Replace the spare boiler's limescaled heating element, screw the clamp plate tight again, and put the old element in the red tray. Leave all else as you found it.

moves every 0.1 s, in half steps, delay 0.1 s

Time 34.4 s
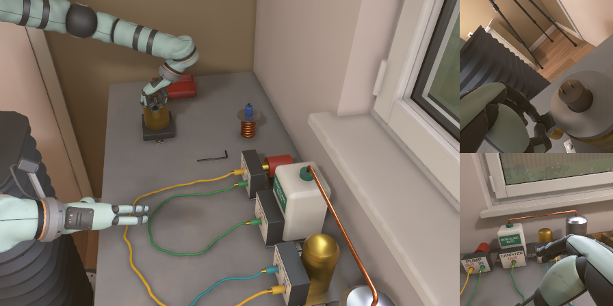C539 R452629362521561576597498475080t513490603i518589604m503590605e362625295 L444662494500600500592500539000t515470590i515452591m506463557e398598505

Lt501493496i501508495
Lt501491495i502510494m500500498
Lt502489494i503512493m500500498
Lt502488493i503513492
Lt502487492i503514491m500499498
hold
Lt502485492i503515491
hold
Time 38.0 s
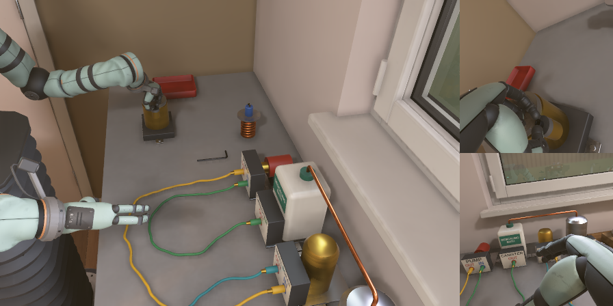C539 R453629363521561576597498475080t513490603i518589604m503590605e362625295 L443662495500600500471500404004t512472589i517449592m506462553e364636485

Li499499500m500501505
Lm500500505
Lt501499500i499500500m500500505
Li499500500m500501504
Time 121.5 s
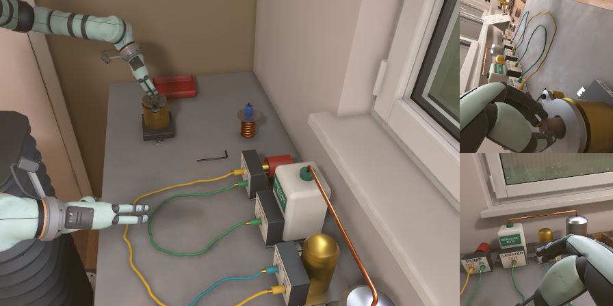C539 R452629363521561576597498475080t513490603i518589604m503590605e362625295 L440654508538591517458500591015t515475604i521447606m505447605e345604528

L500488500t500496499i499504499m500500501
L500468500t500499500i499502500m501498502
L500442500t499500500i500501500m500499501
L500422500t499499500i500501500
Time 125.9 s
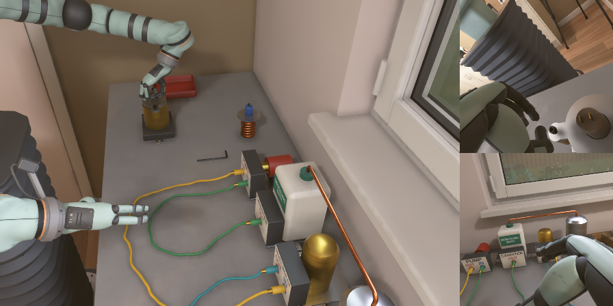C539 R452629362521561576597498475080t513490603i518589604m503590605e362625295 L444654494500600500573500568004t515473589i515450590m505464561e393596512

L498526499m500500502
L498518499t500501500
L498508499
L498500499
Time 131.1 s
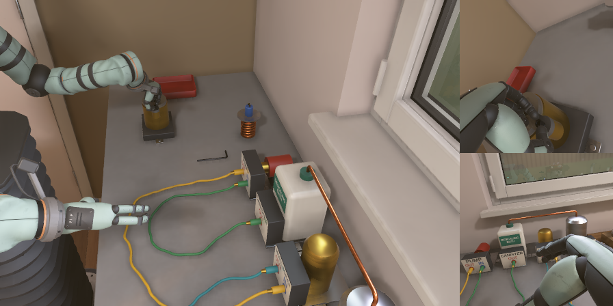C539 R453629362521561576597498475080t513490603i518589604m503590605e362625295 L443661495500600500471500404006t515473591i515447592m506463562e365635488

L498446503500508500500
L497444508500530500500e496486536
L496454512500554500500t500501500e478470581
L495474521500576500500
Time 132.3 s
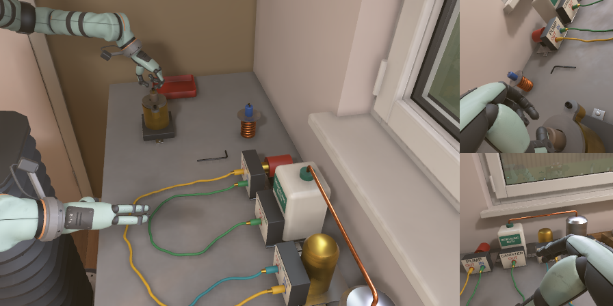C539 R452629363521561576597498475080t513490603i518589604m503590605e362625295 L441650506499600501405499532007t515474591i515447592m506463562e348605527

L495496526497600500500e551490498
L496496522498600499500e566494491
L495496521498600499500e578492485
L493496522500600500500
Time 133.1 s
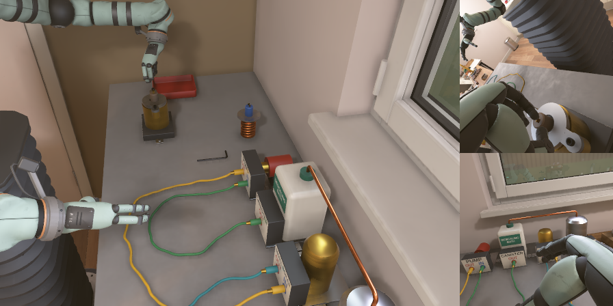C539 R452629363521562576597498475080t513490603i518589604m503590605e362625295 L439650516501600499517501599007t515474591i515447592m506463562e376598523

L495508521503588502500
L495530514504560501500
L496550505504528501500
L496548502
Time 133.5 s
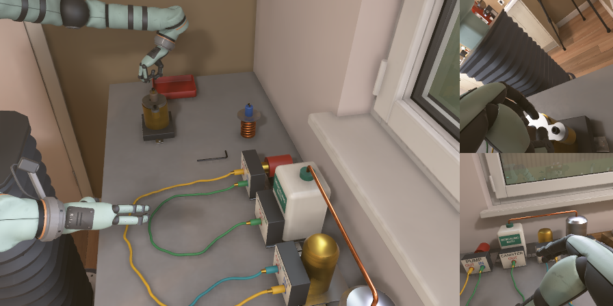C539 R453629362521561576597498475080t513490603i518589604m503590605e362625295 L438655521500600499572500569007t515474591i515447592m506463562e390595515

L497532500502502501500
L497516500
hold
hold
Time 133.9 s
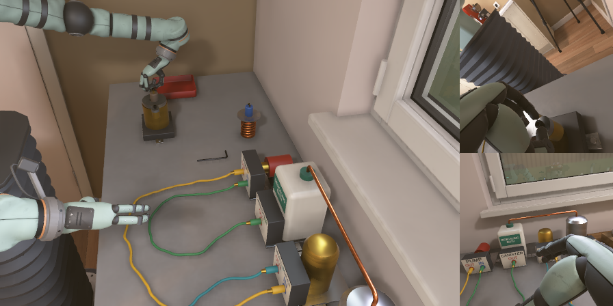C539 R452629363521561576597498475080t513490603i518589604m503590605e362625295 L438661521500600499574501568007t515474591i515447592m506463562e394598509

hold
L497496498
Lt500497500i500503500
L497496498501498498500t500495500i501506500
hold
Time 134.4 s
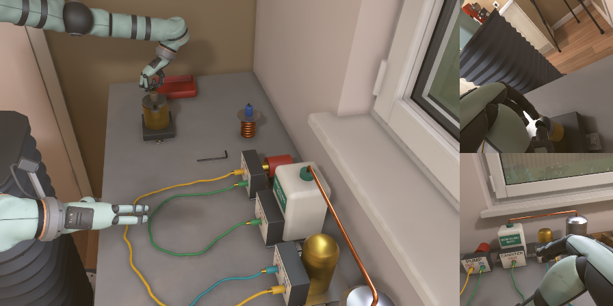C539 R452629363521561576597498475080t513490603i518589604m503590605e362625295 L438661521500600500574500568006t515474591i515448592m506463562e393598510

L498496499500500500500t500497500i501506500
Lt500500499i500502498
Lt500496496i501507495m500500498
Lt501491494i502511492m500500497
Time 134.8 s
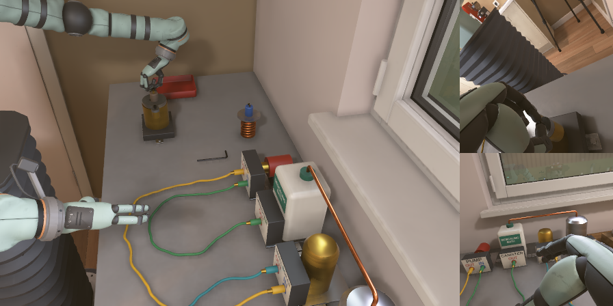C539 R452629363521561576597498475080t513490603i518589604m503590605e362625295 L438661521500600500573500568000t515471591i516452593m506463562e393598510

Lt502488493i503513492
Lt501489494i502512493m500500497
Lt502488494i502512492
Lt502487493i503513491m500500497
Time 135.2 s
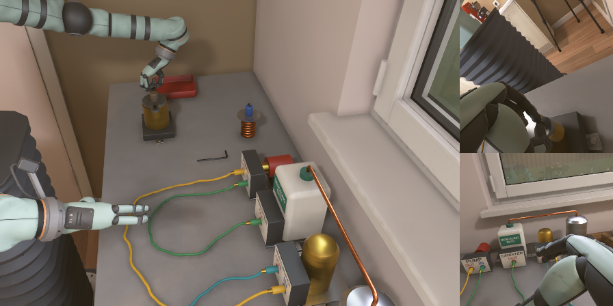C539 R452629363521561576597498475080t513490603i518589604m503590605e362625295 L438661521500600500573500568000t515471590i516453592m506463559e393599510

hold
Lm500500497
L498498499500492500500
L500498500500454500500
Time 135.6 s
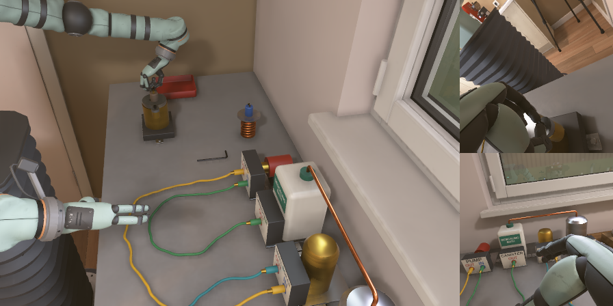C539 R452629363521561576597498475080t513490603i518589604m503590605e362625295 L438661521500600500573500568000t515470590i515453592m506463556e393599510

L500498500500414500500t501489494i502512493m500499498
L498498503500396500500t502488493i503513492
L496498505500392500500
L496498505501392498500
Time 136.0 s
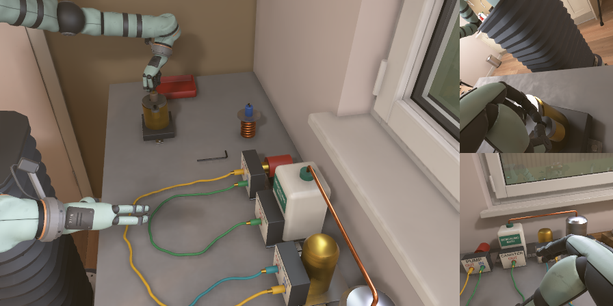C539 R453629362521561576597498475080t513490603i518589604m503590605e362625295 L439661521499600500528500596000t514470590i516453592m506462553e383601516

L496498505501392498500
L495498504498392499500
L493498502498392499500
L492500501501392498500e407508516
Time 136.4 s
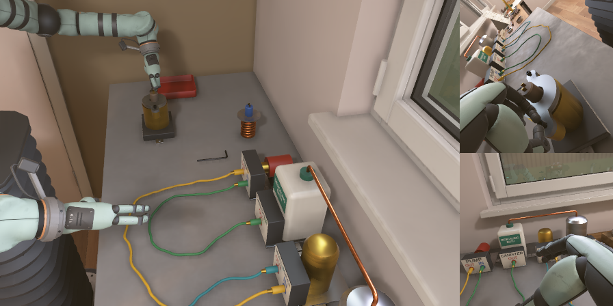C539 R453629363521561576597498475080t513490603i518589604m503590605e362625295 L439661521499600500450499586000t512470590i515453592m506462553e361605524

L492500501501392498500
L490500500500392497500e439504502
L491502496498392499500e458524486
L490500493498392499500e478550466
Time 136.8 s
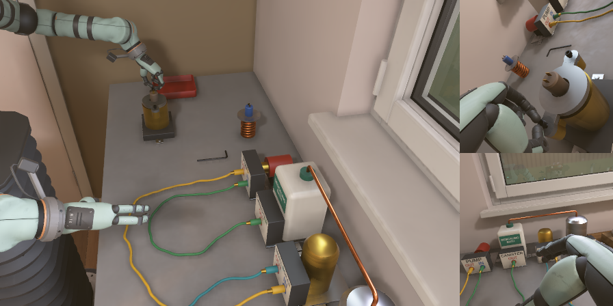C539 R453629363521561576597498475080t513490603i518589604m503590605e362625295 L439661522499600500403499522000t511469589i515453592m506462553e345606527

L492500491501392498500e498570449
L493500492503392500500e520580435
L495498489501390498500
L498498486501390498500t505491496i503514492
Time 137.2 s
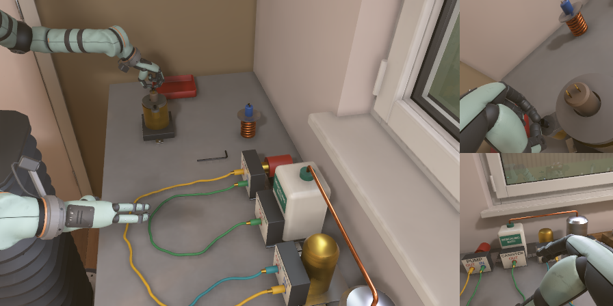C539 R452629363521562576597498475080t513490603i518589604m503590605e362625295 L438661523499600499417499445000t512465587i516455590m506462553e344618517

L498496486503400500500t504492497i503513493
L501498486502438501500t504496499i502508496m500500502
L501498486502478501500t503504501i500498499m500501503
Lt502509503i499492501m500501508
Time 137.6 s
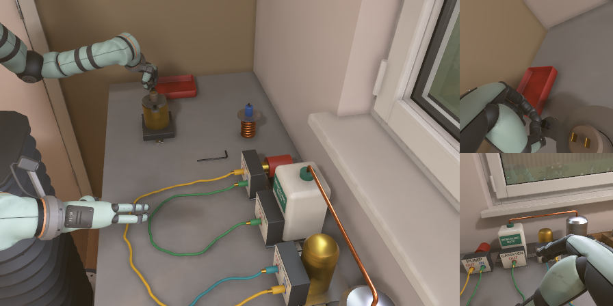C539 R452629363521562576597498475080t513490603i518589604m503590605e362625295 L437661523500600499470499405000t511463588i516456591m506462553e356631500

Lt502511503i499492501m500501504
L504498491t503511503
L502498497502500501500t504506502m500500502
Lt502501500m500500504
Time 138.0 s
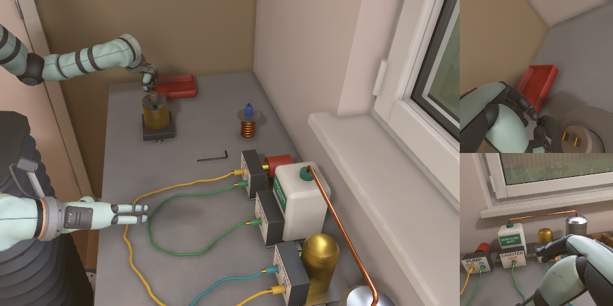C539 R452629362521561576597498475080t513490603i518589604m503590605e362625295 L437661521500600499471499404005t513473590i515448591m506463559e357632499

hold
hold
hold
hold
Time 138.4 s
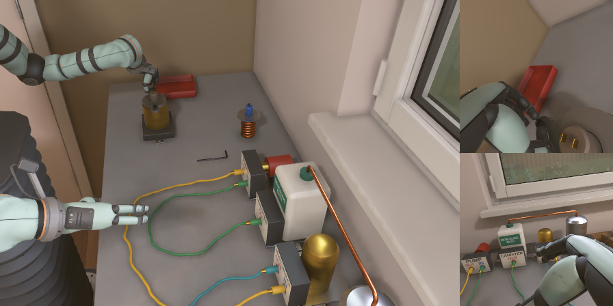C539 R452629363521561576597498475080t513490603i518589604m503590605e362625295 L437661521500600500471500404006t515474590i515448591m506463562e357632499

hold
L498474499i500499500
L498450499
L498436499500508500500
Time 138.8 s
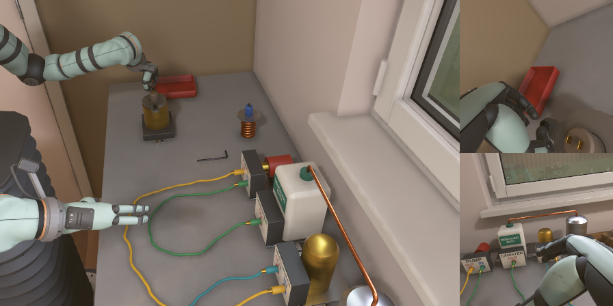C539 R453629363521561576597498475080t513490603i518589604m503590605e362625295 L437658521500600500471500404006t515474590i515447591m506463563e357632499

L499434494500522500500e504488515
L502456491500546500500e477476545
L501480488500570500500e453464567
L501494486500582500500e444456573
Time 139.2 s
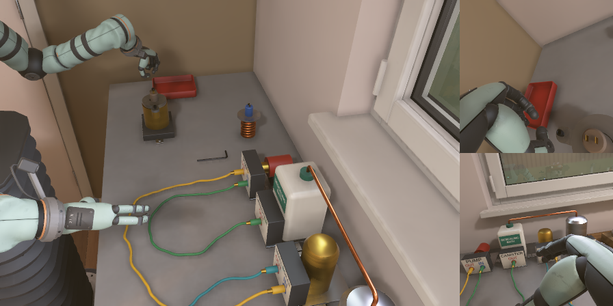C539 R453629362521561576597498475080t513490603i518589604m503590605e362625295 L438647520500600500448500415007t515474590i515447592m506463563e356629503

L500498483498586499500
L502498484498588499500
L503496482500588500500
L501496481505586496500
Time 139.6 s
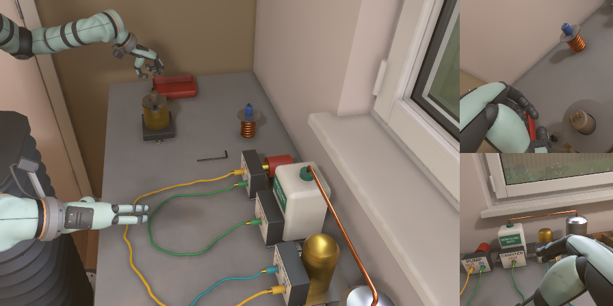C539 R452629363521561576597498475080t513490603i518589604m503590605e362625295 L439647516500600501407500463007t515474590i515447592m506463563e346620516

L500498483512586494500e482470524
L500498483517584490500e488478516
L499498482522582487500e491482513
L499498482525582483500e495484511
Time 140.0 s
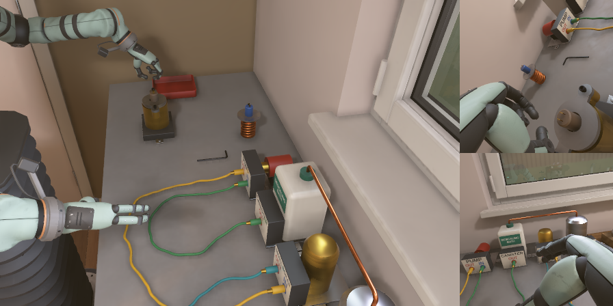C539 R452629363521561576597498475080t513490603i518589604m503590605e362625295 L439647512508599510404505527007t515474590i515447592m506463563e342613522

L500498483525580483500e500486510
L499498484525578483500e507490508
L498500486523572485500e512494504
L498498489518556489500e513496502
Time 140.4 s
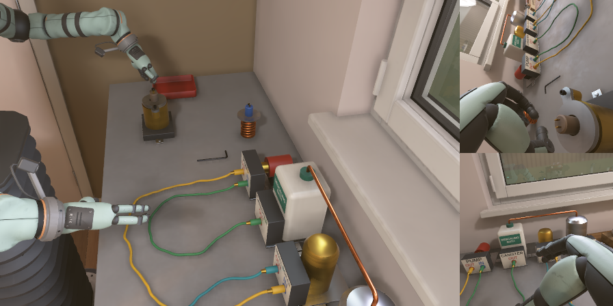C539 R452629363521561576597498475080t513490603i518589604m503590605e362625295 L440647509526595518431505572007t515474590i515447592m506463563e342610524

L499496492513540492500e512498501
L499496494508522496500
hold
hold
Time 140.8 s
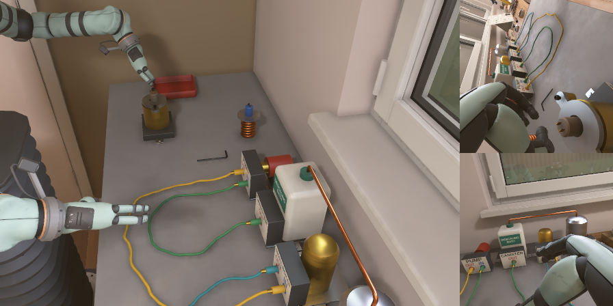C539 R452629363521561576597498475080t513490603i518589604m503590605e362625295 L440647508538591517458500591007t515474590i515447592m506463563e344609525

hold
Lt500503504i499496505m499500503
Lt500513511i500485512m499496518
Lt499525514i500473513m499477536
Lt500527509i503471506m499456537
Lt499522502i504483501m499457522
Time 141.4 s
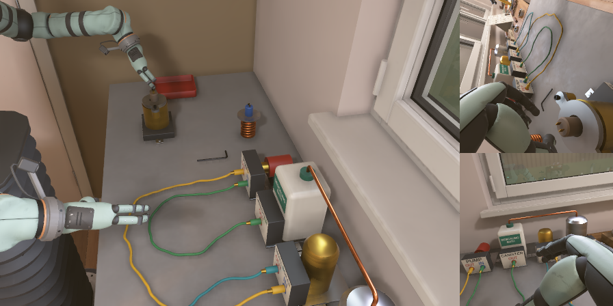C539 R452629363521561576597498475080t513490603i518589604m503590605e362625295 L440647508537591517458500591030t515487601i514430604m504459583e344609525

Lt498513499i505493499m502471506
Lt498507499i504497499m502484500
hold
Lt500502500i501497499
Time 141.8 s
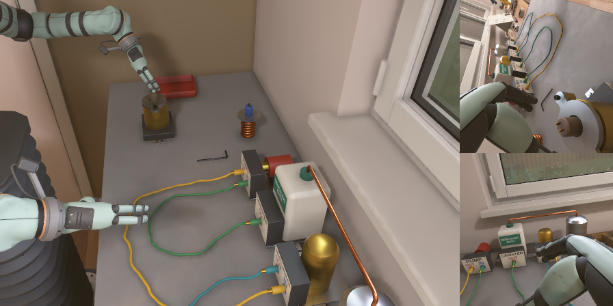C539 R452629363521561576597498475080t513490603i518589604m503590605e362625295 L440647508537591517458500591081t513509604i519414605m505414605e344609525

hold
L498498499t500493501i500502500m500504500
L498502499t500487501i500509500m500509500
L497508500t500487501i500511500m500512500
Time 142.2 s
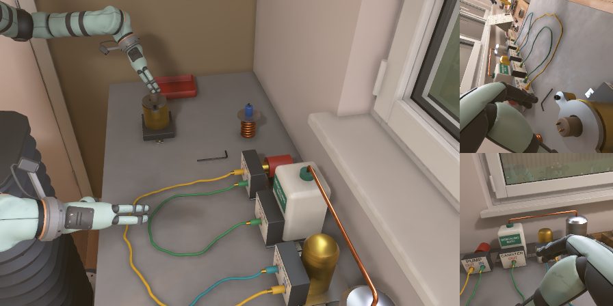C539 R452629363521561576597498475080t513490603i518589604m503590605e362625295 L440647508537591517458500591081t513510603i520413605m506411605e344609525

L497510500t500491501i500508499m500512500
L498508499t500495499i500509499m500512500
L498508499t500497498i500505500m500511500
L498508499t500493499i500505500m500505500
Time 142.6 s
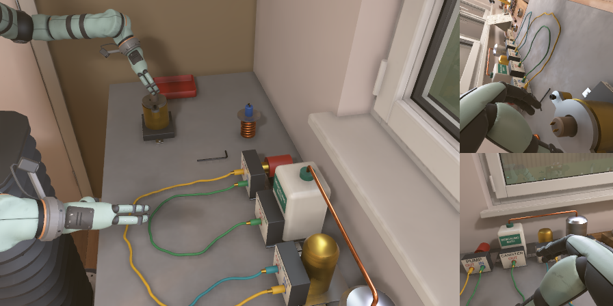C539 R452629363521561576597498475080t513490603i518589604m503590605e362625295 L440650508537591517458500591057t513496605i520426605m505426605e344610524

L500508500t500501500i500502500m500501500
L500510500502502501500t500494500i500506500m500504499
L498514499t500498500i500503500m500502500
L498518499500500500500t500496500
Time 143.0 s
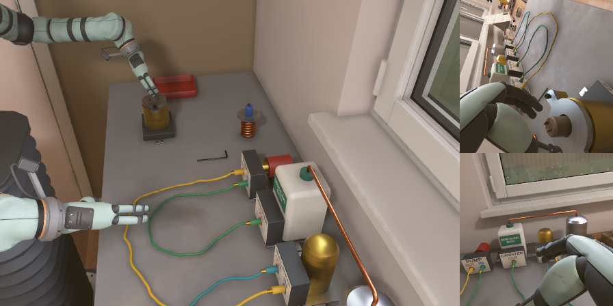C539 R452629363521561576597498475080t513490603i518589604m503590605e362625295 L440652508537591517458500591049t513493605i520431605m505432605e345612523

L498520499t500495500i500502500m500502500
L498518499t500489499i500506500m500506499
L498510499t500499500i500499500m500499500
Lt500503500
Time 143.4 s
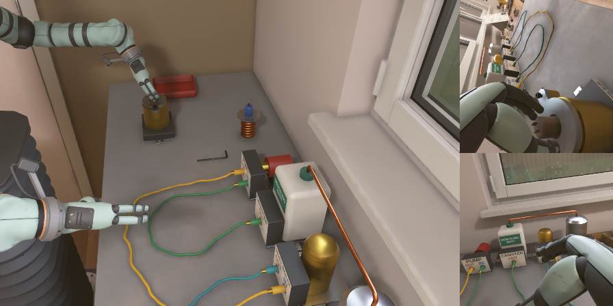C539 R452629363521561576597498475080t513490603i518589604m503590605e362625295 L441657508537591517458500591037t513485605i520436605m505436605e345614521

hold
Lt500496500i500504500m500504500
hold
Li500505500m500505500
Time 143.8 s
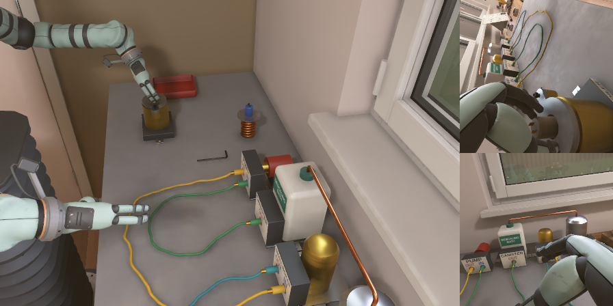C539 R452629363521561576597498475080t513490603i518589604m503590605e362625295 L441658508537591517458500591040t513486605i520435605m505434605e345614521

Lt500495500i500505500m500505500
Lt500496500i500505500m500504500
Lt500496500i500505500m500505500
Lt500496500i500505500m500505500
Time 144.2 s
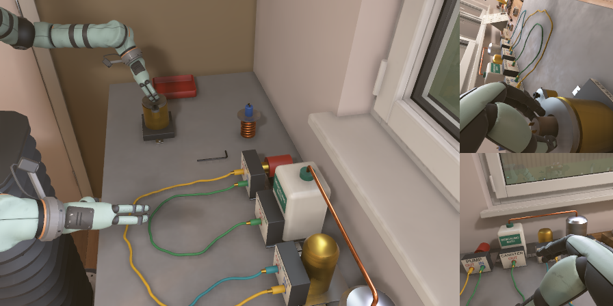C539 R452629363521561576597498475080t513490603i518589604m503590605e362625295 L441658508537591517458500591026t513480605i520442605m505441605e345614521

Lt500495500i500505500m500505500
Lt500496499i500502499m500501499
Lt501487496i499505498m500504498
Lt502479493i498509497m499508496
Lt502479493i498510497m499509496
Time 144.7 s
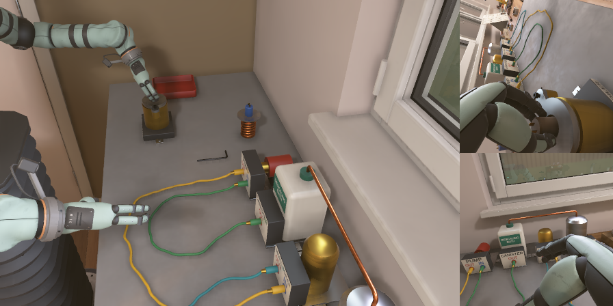C539 R452629363521561576597498475080t513490603i518589604m503590605e362625295 L441658508537591517458500591021t513478605i520444605m506444605e345614521

Li499511497m500510496
L498496499
hold
Lt501479493
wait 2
L498492499
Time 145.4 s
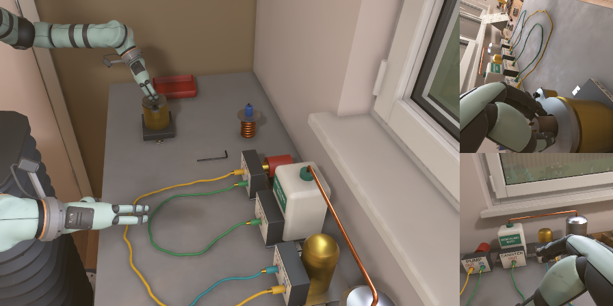C539 R452629363521561576597498475080t513490603i518589604m503590605e362625295 L441658508537591517458500591019t513476604i521445605m506444605e345614521

L498488499
L498484499
L498482499
L498482499
